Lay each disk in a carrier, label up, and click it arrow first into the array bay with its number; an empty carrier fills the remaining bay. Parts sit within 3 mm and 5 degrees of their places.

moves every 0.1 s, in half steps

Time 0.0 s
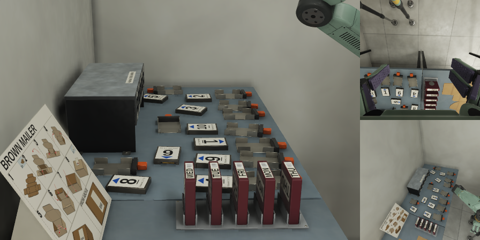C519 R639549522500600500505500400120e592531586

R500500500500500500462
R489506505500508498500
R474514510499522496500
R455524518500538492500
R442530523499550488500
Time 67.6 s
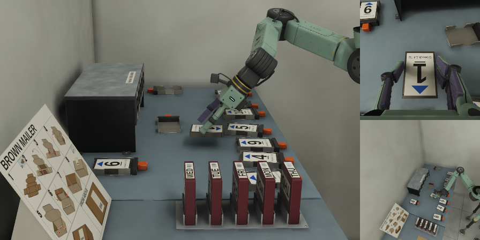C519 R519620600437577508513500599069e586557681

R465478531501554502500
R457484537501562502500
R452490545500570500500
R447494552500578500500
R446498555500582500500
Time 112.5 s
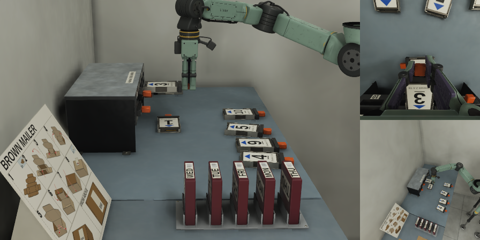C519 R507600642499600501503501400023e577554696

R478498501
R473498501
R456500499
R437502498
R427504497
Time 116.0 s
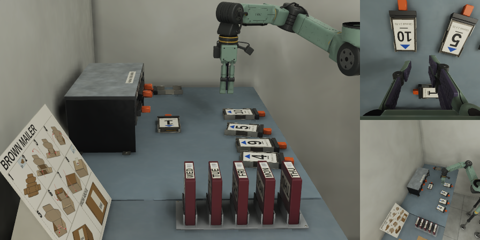C519 R546607658498600501503501400039e613558723

R618526540e609516545
R619532542500500496500
R611534540
R593540533
R572544527
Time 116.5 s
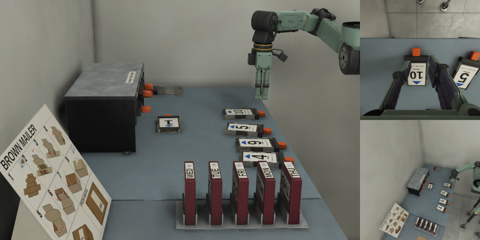C519 R572615668499600501502501400039e637564730

R539544517
R514542508
R502526504
R500510500499500498500
R500500500
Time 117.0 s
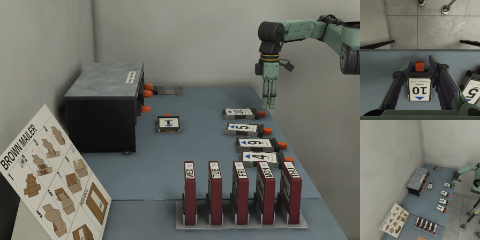C519 R578624670500600500502500400039e644569731

hold
R500502500
R497522499
R493542499
R489542501
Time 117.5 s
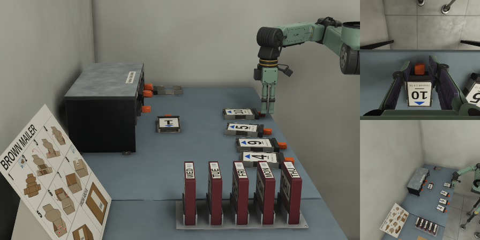C519 R577629670500600500502500400039e643571731

R489532501
R495516498
R497504499
R500500500
hold
R500500500500500500473
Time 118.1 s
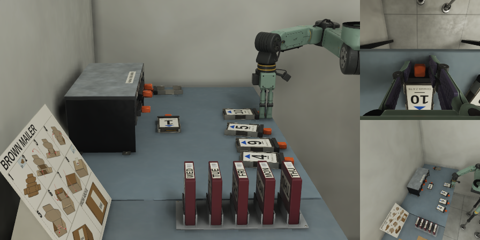C519 R575632670500600500502500400039e642573732

hold
hold
hold
hold
hold
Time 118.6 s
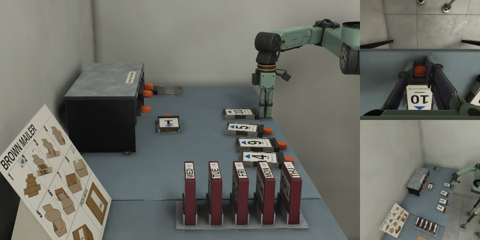C519 R575632670500600500502500400023e641573732

hold
hold
R500496500
R500480500
R497460499
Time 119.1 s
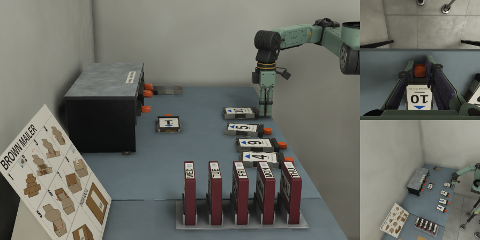C519 R575630670501600500502500400023e641572731

R487442489
R473432476
R449434457
R428442439
R416454430
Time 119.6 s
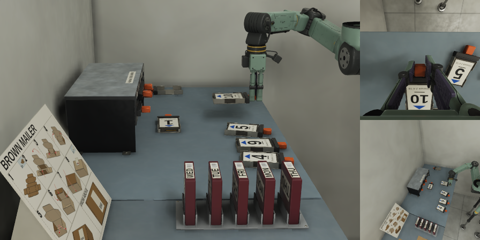C519 R563614659501600500502500400023e625562728

R414460426
R426468436
R436476446
R450484459
R463490470
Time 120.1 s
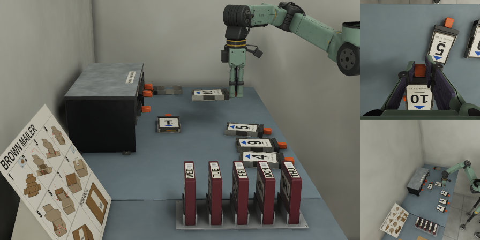C519 R545607644501600500502500400023e600555716

R480494484
hold
hold
hold
hold
B505496500
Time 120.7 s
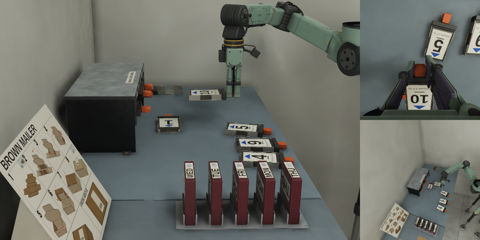C519 R544607643501600500502500400023e598555715

B513488500
B522480500
R497500504 B529472499
B534467499
B538463499
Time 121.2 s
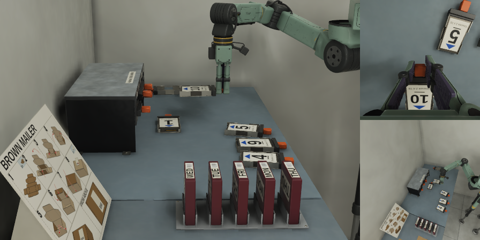C519 R535607657501600500502500400023e589555729

B540462499
B539463499
B536467500
B530472500
B522479500
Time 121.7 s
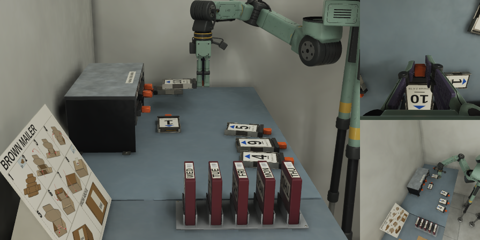C519 R520607681501600500502500400023e574555752

R502496499502500503500 B514486500
hold
R501498497
hold
hold
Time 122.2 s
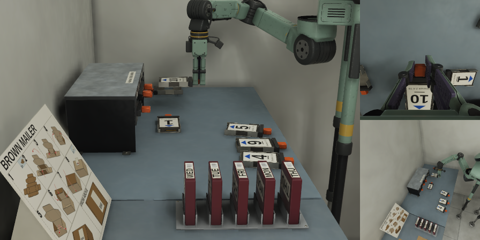C519 R517607684500600501502501400023e572555756

hold
hold
hold
R484498495499500503500
R466498492500498504500
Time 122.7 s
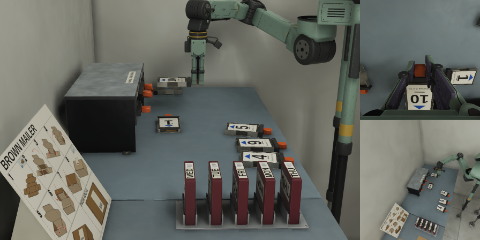C519 R515607684499600500502500400023e571555755

R459498493
R464498497
R474498498
R486498499
hold
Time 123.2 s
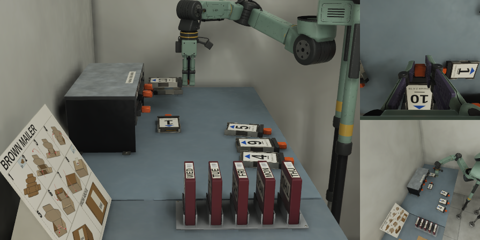C519 R508607683499600501503501400023e566555752

R498498501499500503500
hold
hold
R488496500
R477496499
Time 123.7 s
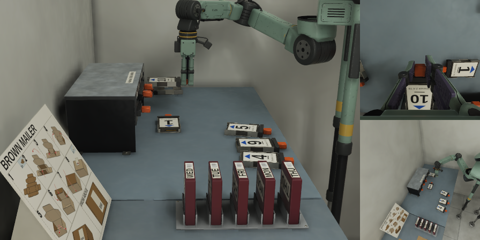C519 R506606683498600500503500400023e566555752

R472496499
R472498499
R456500499
R438502500
R426502498
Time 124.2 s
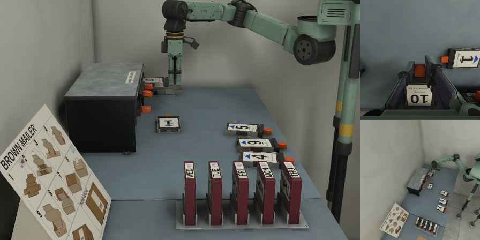C519 R494607683499600500503500400023e559556747

R424502499
R422500500
R418500500
R428500499
R447498500
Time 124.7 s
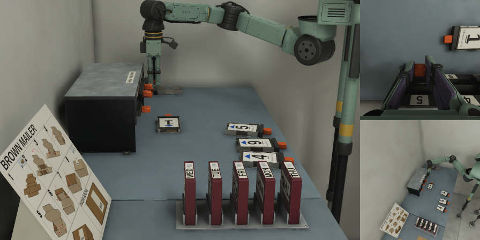C519 R476607682500600500503500400023e549557736

R470498500
hold
R491498500
R503498501
R504498500
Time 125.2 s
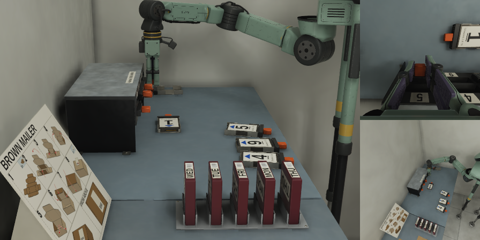C519 R476607682499600500504500400023e548557735

hold
hold
R503498501500502500516
hold
hold
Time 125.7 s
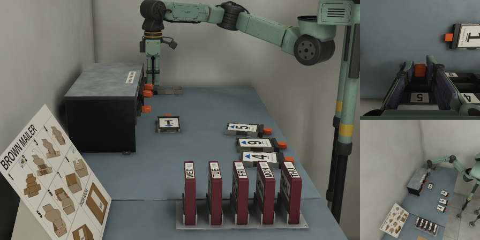C519 R476606683498600500503500400031e549557736

hold
R500502500
hold
R512500500
R532500500
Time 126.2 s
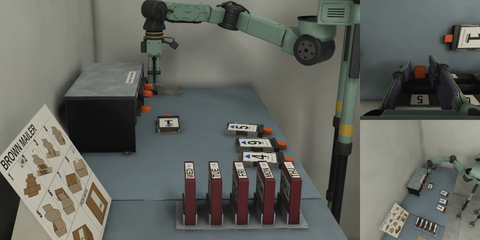C519 R478607683498600500503500400039e550557737

R544500501500506500500
R545500498500516500500
R533502498499528498500
R520504496499542498500
R510504492499556498500
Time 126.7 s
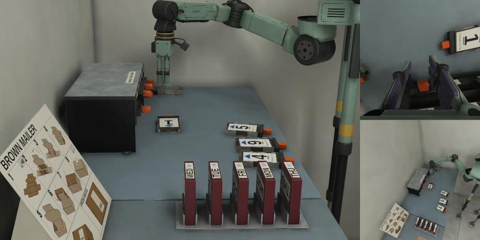C519 R487607682499600501471500404039e555555742

R507504492500568500500
R506506490500580500500
R506508490499592498500
R505508488499602498500
R505508488500606500500
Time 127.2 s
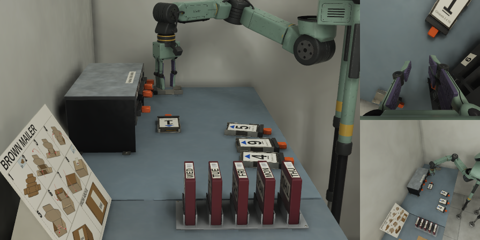C519 R489609679500600501412501452039e555552740

R505508488500610500500
R504508486498608501500
R504508486500608500500e495502496
R502508487500608500500e495504496
R500510488500610500500e499492494
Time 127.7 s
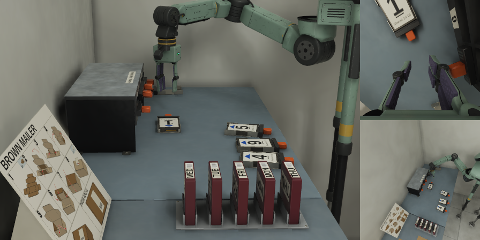C519 R490612675501600501418500557039e554548738

R502508487500606500500e495508498
R502510487498608501500e495508498
R500512488498608501500e499492494
R502510487500608500500e495504496
R503510485500610500500e491512496
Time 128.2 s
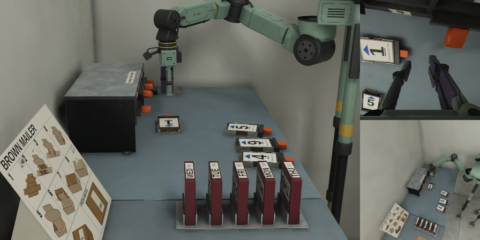C519 R490614672501600500495500600039e553549737

R499512487500608500500e494500494
R499510487500608500500e495494491
R501512486500606500500e493508495
R499514487500600500500e493508495
R499512489500592500500
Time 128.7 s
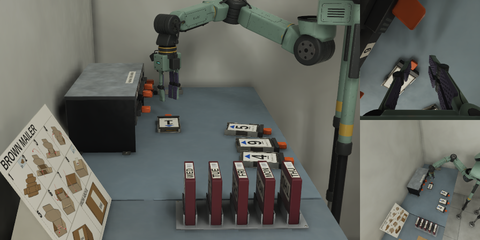C519 R490618668500600499579500561039e551550735

R501510490502582499500
R501510490502568499500e497498495
R500512491500558500500e491522500
R500518491500544500500e492522502
R500524491500532500500e495512498
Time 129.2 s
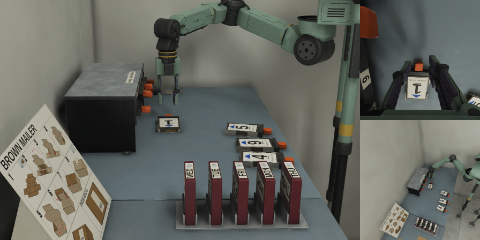C519 R490621666500600500599500511039e549551734

R501522493500518500500e496506497
Re497506499
R500502500
hold
hold
R499524494501502502500
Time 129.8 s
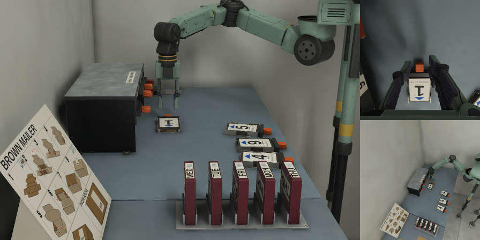C519 R490624665500600500600500506039e549553734

R499544487
R500546484
R499532487
R501516493
hold
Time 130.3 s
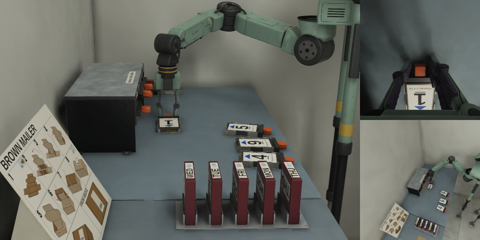C519 R490633662500600500600500505039e546557732

hold
R500500500500500500473
hold
hold
hold
hold
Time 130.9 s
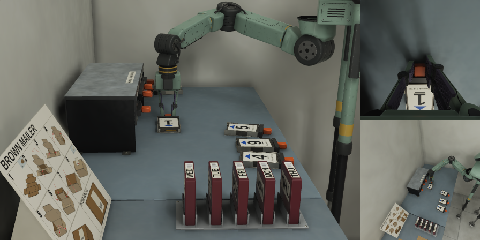C519 R490633662500600500600500505024e546557732

hold
hold
hold
R500496500
R500478500
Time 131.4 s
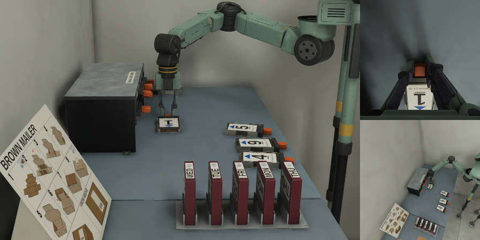C519 R490633662500600500600500505023e546556732

R502458499500498500500
R503448494499486498500
R508452489499472498500
R510460481498458501500
R516468475498448501500
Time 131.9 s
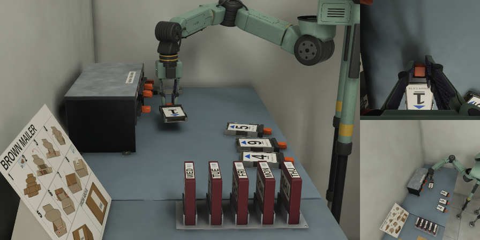C519 R492621660500600501597500524023e547552731

R519474469497436499500
R520476466499426498500
R522476461499416498500
R523478460499412498500
R523480460497410499500
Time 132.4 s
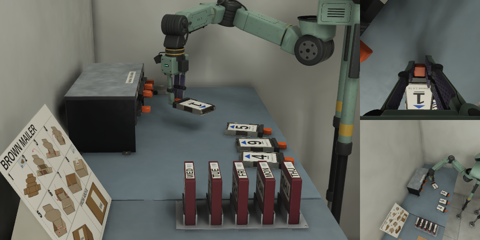C519 R497615650500600501557499582023e544552727

R523480460497412499500
R523482460499410498500
R523484460499412498500e483516477
R522484461499412498500e482518476
R522484458499410498500
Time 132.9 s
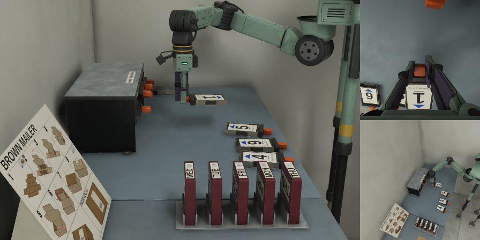C519 R503610639500600500477500597023e541555722

R522484461501412497500
R522486461501412497500
R519486460499412498500
R520486462501412497500
R522486461501410497500
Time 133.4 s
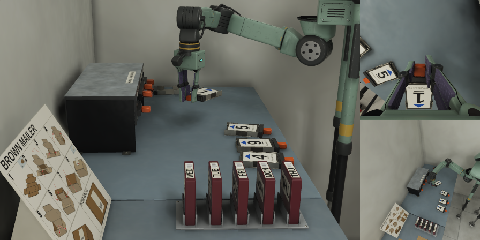C519 R509607629500600501412500547023e536557713

R519488460502412499500
R519488460502410499500
R519488460502412499500e491492464
R517488461500412500500e495482466
R516488459500412500500e494488464
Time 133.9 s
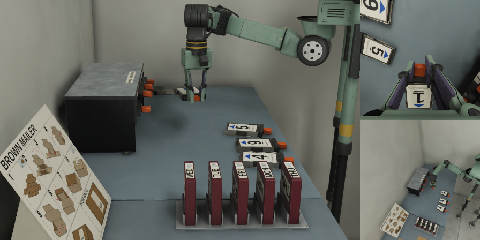C519 R514604618500600501406500466023e534557704

R514488460502412499500
R514488460502410499500
R511490462500416500500e495496466
R507490464500420500500e501478470
R503490469501428502500e501484472
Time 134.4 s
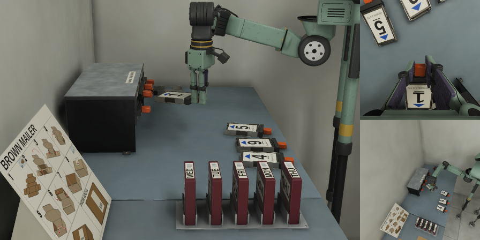C519 R517601607500600501459501409023e532556694

R499492473501440502500e497498474
R489494476501448502500
R482494480501458502500
R469496490501476502500
R461498496499492503500
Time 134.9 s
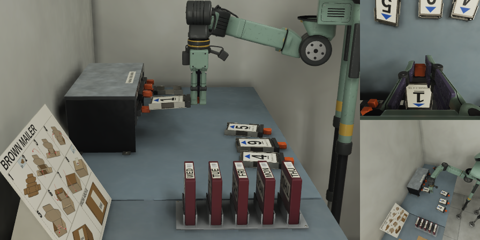C519 R513600601500600501502501400023e531556687

R470498499
R484498500
hold
hold
hold
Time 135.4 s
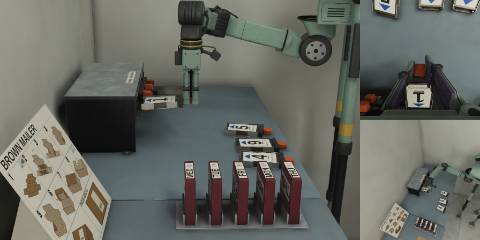C519 R509600601500600501502501400023e531557687

R502498499500498509500
R506498499499496514500
R504498500500498512500
hold
hold
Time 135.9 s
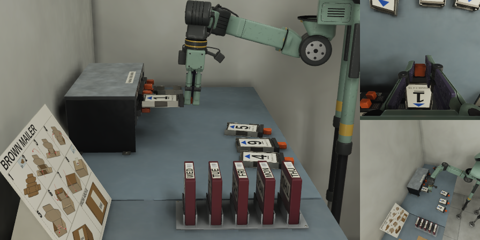C519 R510600601493600501503501400023e531555688

hold
R487498498
R476498497
R474498498
R472498499
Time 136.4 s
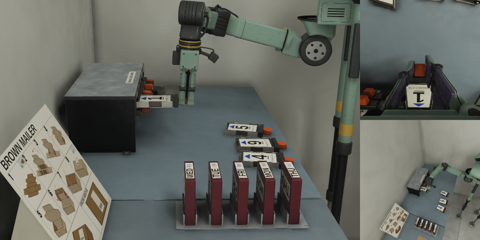C519 R504600601493600501503501400023e531556686

R456500499
R436504501
R427506500499500503500
R422504500
R419500499
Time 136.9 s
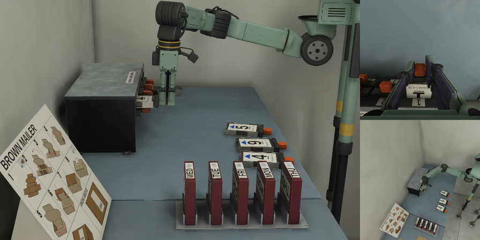C519 R490600600495600501505501400023e531557681

R409502500
R419502499
R438500500
R459500500
R478500501
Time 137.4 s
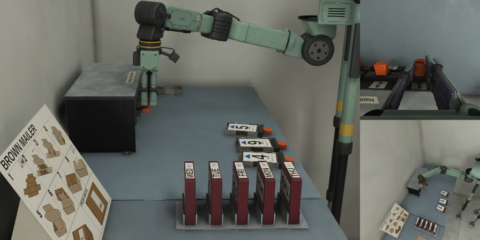C519 R478600600496600501505501400023e531558672

R491500500
R500498500
R503498501
hold
hold
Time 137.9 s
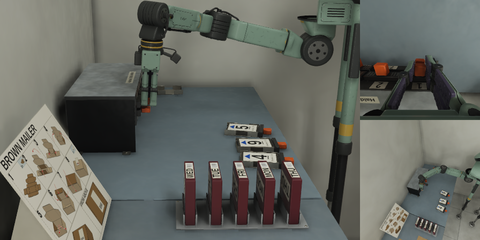C519 R478601600493600500504500400023e531557675

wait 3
R503498501
hold
hold
R503498501502502499516
hold
R502500499
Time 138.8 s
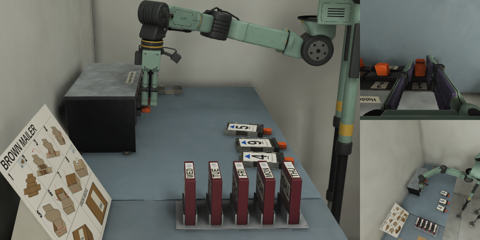C519 R479600601493600501504501400031e531557674

hold
hold
hold
R512500500
R533500502
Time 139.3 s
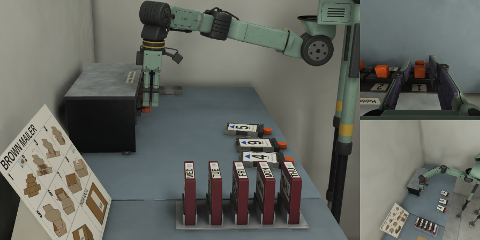C519 R480601600493600501503501400039e531557675

R556500501
R575500499499500498500
R595504498
R610508496
R621510492501502497500
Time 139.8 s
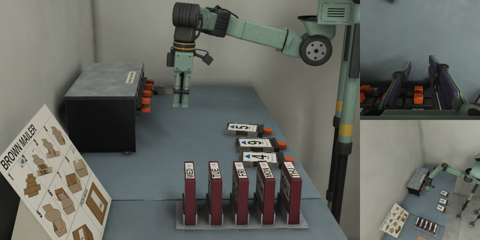C519 R505602600493600500503501400039e531556685

R628510491500502496500
R628512491500502496500
R627514489500502496500
R627516489499502494500
R625518490501502493500e498506480
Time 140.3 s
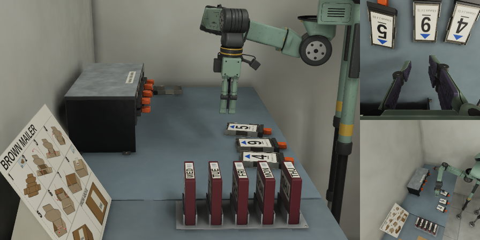C519 R539605598495600500501500400039e531555687

R624522488e497508470
R626524487500502496500
R622526489500502496500
R622532489500502496500
R608538488500502496500
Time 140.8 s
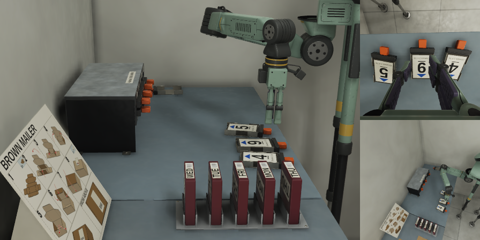C519 R571613595498600500500500400039e531556677

R591542491500502496500
R561544494
R523544496
R505534497
hold
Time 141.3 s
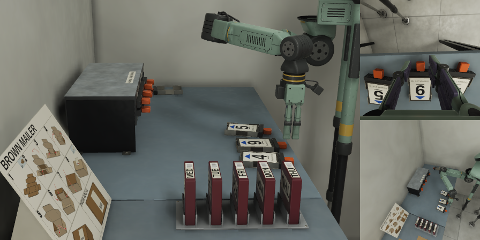C519 R582623594499600500499500400039e532559668

R500504500
hold
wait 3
R497500499
hold
hold
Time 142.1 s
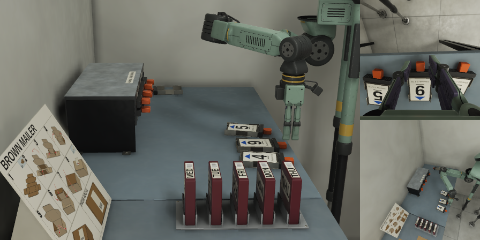C519 R582624594500600500499500400039e531559668

hold
R495522498
R489544497
R487544498
R488530500
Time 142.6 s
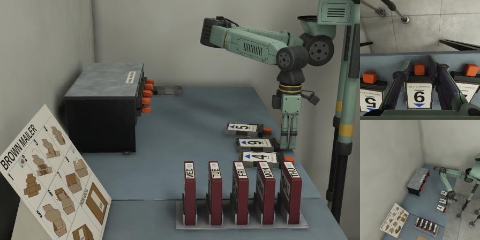C519 R579632593500600500499500400039e531563669

R494514501
R498504501
hold
hold
R500500500500500500473
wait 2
